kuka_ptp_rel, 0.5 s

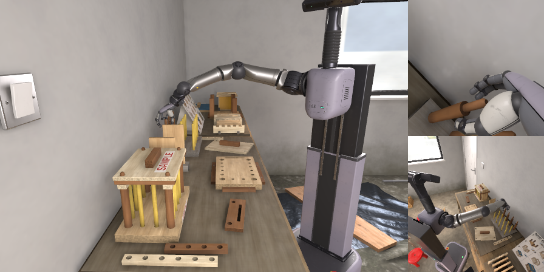R joints 119 54 28 54 102 41 -139, 583 -534 170, 0 0 -100, 74 -68 0, 41, tips 13 12 104, 20 66 105, 5 67 105, -9 33 56. Torso joints 806. Base. Camera 1240 573 483, -61 -74 -28, -77 64 -2

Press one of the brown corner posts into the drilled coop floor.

PTP_REL {A1 -3.93, A2 -0.40, A3 0.33, A4 -0.76, A5 -0.06, A6 -2.97, A7 1.46}
GRIP(41.6)
